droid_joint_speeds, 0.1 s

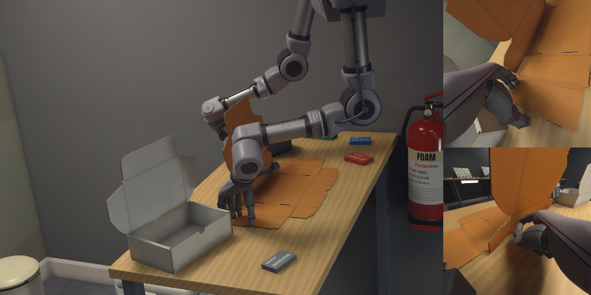R joints 9 5 61 50 -105 -84, 266 -186 871, -58 13 -81, 2 99 14, 0, tips 33 78 94, 26 110 121, 5 40 64, -11 37 59, -27 36 55. L joints -9 1 94 31 -72 -71, 338 198 871, -4 9 -100, -42 90 9, 76, tips 15 -2 124, 25 -94 125, 5 -92 125, -15 -91 122, -37 -91 108. Torso joints 689. Base. Camera 358 1825 1665, 1 -94 -34, -99 3 -11

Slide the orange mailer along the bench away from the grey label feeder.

[-0.22, -0.08, 0.29, -0.02, 0.03, 0.12, 1.00, 0.000, 0.000, 0.000, 0.000, 0.000, 0.000, 0.000, 0.000, 0.000, 0.000, 0.000, 0.000, 0.000, 0.000, 0.000, -0.12, 0.16, 0.09, 0.18, 0.01, -0.04, 0.23, 0.000, 0.000, 0.000, 0.005, 0.012, -0.004, 0.000, 0.000, 0.000, 0.000, 0.000, 0.000, 0.000, 0.000, 0.000, 0.000, 0.000, 0.000, 0.00]
